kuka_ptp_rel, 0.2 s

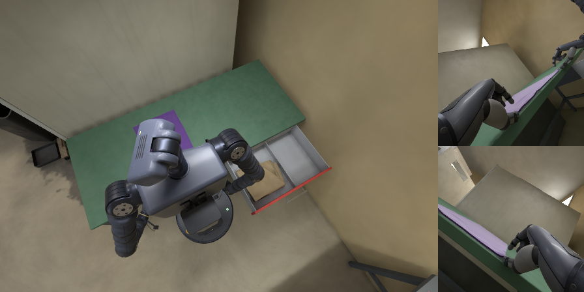R joints -22 23 -59 56 -137 -79 157, 194 -135 844, 79 26 -56, 53 17 83, 6, tips 16 32 125, 15 63 126, 6 43 74, -10 40 66, -21 39 59. L joints -27 26 -19 54 -18 77 18, 186 210 844, 54 -60 -59, -40 44 -81, 9, tips 15 -29 124, 16 -64 125, 6 -43 74, -10 -40 66, -22 -39 60. Torso joints 944. Base. Camera -177 -26 2183, 33 -19 -92, -47 -88 1

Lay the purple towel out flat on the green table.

R: PTP_REL {A1 -0.41, A2 0.61, A3 -0.10, A4 -0.17, A5 0.06, A6 -0.80, A7 0.45}
R: GRIP(16.6)
R: SET_thumb({thumb_x -0.2, thumb_y -1.3, thumb_z -0.5})
L: PTP_REL {A1 -0.50, A2 0.44, A3 0.22, A4 -0.28, A5 0.24, A6 0.86, A7 -0.11}
L: GRIP(14.1)
L: SET_thumb({thumb_x 0.7, thumb_y 1.4, thumb_z 0.1})
